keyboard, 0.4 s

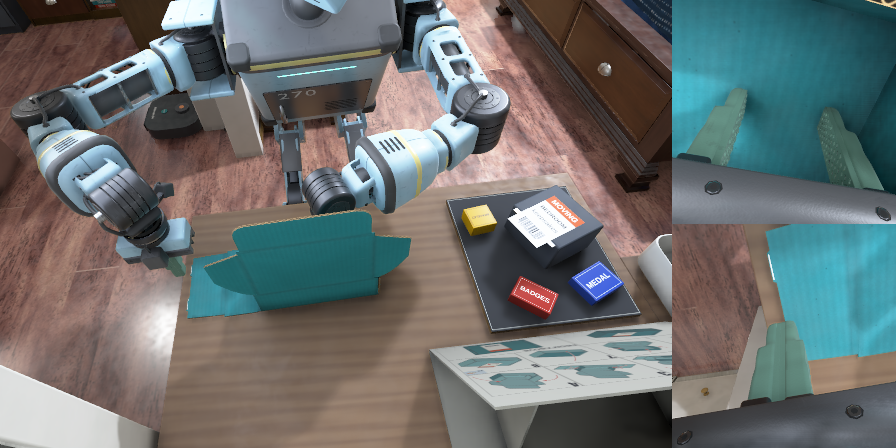R -340 635 382, 0 100 2, 99 0 15, 0. L -44 694 418, 0 100 0, 99 0 13, 55. Base. Camera 708, -5 80 60, 100 7 0

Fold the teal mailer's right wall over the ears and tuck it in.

R> a15 f52 s3 k1 e1
